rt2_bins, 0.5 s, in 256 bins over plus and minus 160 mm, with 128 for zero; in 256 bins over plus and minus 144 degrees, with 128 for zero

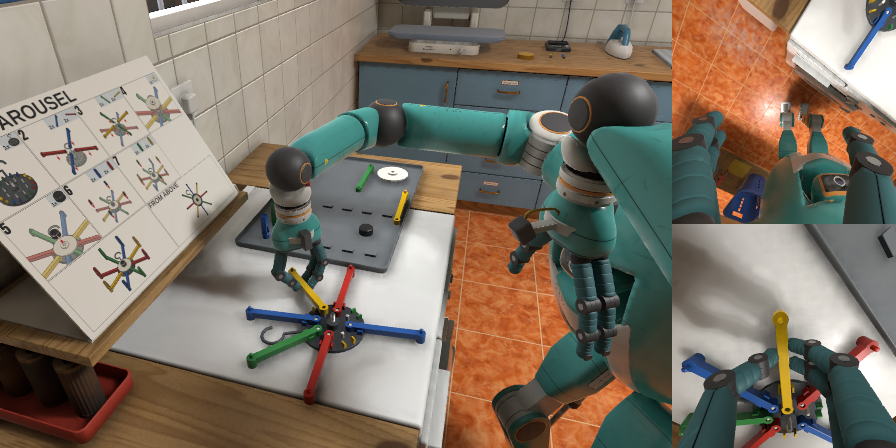R 595 -192 31, -5 -2 -100, -96 -28 6, 7, tips 0 -13 145, 12 11 147, -12 11 147. L 346 136 206, 0 0 -100, 0 -100 0, 126, tips 0 75 145, 12 -74 147, -12 -74 147. Base. Camera 707 483 589, -22 -82 -54, -97 26 -1

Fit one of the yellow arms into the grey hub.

0 128 128 121 128 128 128 255 128 127 129 128 128 128 128 128 128 128 128 128 128 128 128 0 128 128 128 128 128 128 128 128 128 128 128 128
